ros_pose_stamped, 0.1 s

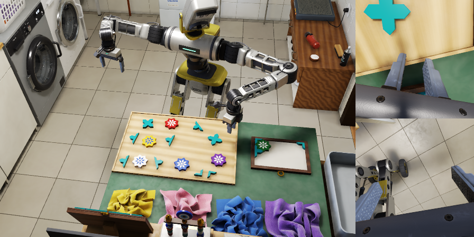R 280 -380 193, 0 0 -100, 0 -100 0, 110. L 352 330 79, 0 0 -100, -98 20 0, 28. Base. Camera 1533 637 1413, -62 -31 -72, -42 91 -3
right_pose: {position: {x: 0.2798, y: -0.3800, z: 0.1933}, orientation: {x: 1.000, y: 0.000, z: 0.000, w: 0.000}}
right_gripper: {position: 0.1100}
left_pose: {position: {x: 0.3522, y: 0.3301, z: 0.0792}, orientation: {x: -0.632, y: 0.775, z: 0.000, w: 0.003}}
left_gripper: {position: 0.0281}
base: {forward: 0.0000, left: 0.0000, turn_left: 0.000}

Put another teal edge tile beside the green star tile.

right_pose: {position: {x: 0.2801, y: -0.3803, z: 0.1938}, orientation: {x: 1.000, y: -0.001, z: 0.000, w: 0.000}}
left_pose: {position: {x: 0.3556, y: 0.2808, z: 0.0792}, orientation: {x: -0.587, y: 0.810, z: 0.000, w: 0.003}}
base: {forward: -0.0002, left: 0.0000, turn_left: 0.000}
